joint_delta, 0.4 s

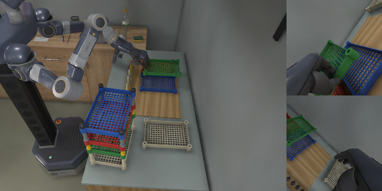R joints 37 98 -48 81 65 -104 35, 561 -209 373, 0 0 -100, 100 0 0, 96, tips 15 -12 123, 21 106 124, 4 106 125, -13 107 122, -28 104 102. L joints 27 76 -86 69 46 -39 23, 707 85 116, 36 3 -93, -82 48 -30, 0, tips 17 -44 123, 21 -56 126, 4 -52 125, -12 -48 122, -28 -51 110. Torso joints 553. Base. Camera 530 -1026 945, 11 70 -71, 99 -12 4

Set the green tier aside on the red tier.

L593513487462663553303500t502457470i497535478m501513492r501509495l500500500
